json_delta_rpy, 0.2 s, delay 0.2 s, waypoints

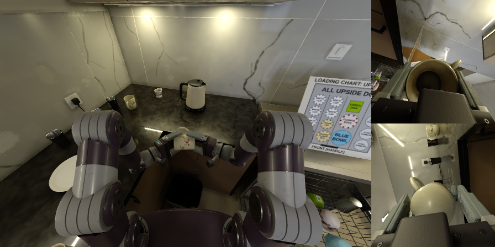R 413 -24 987, 47 88 -9, -1 -10 -100, 91. L 422 29 982, 59 -81 0, 15 10 98, 82. Base. Head 0 43. Camera 25 0 1467, 73 0 -68, 0 -100 0

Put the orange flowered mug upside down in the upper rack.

{"right": {"position": {"x": -0.7, "y": 0.0, "z": 0.4}, "rotation": {"roll": 0.0, "pitch": 0.0, "yaw": -0.1}, "grip": 0.68}, "left": {"position": {"x": -0.2, "y": -0.2, "z": -0.2}, "rotation": {"roll": 0.2, "pitch": 0.0, "yaw": 0.3}, "grip": 0.76}, "head": {"pan": 0.7, "tilt": -0.2}}
